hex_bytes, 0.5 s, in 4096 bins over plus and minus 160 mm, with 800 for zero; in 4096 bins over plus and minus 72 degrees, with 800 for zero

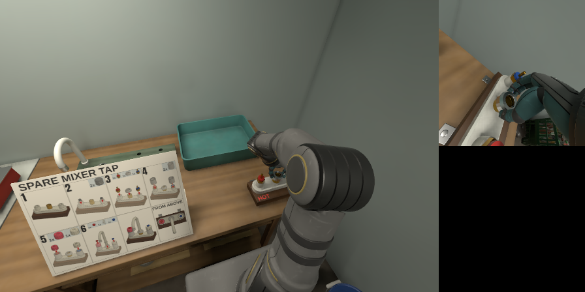R 227 569 449, -1 100 -1, 99 1 15, 35, tips 11 16 104, 20 63 105, 5 63 105. Base. Camera 656, 0 68 73, 100 0 0

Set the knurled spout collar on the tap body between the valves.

7FC80D7FF80B804DFEC038187FC80B800800800800800800800800800
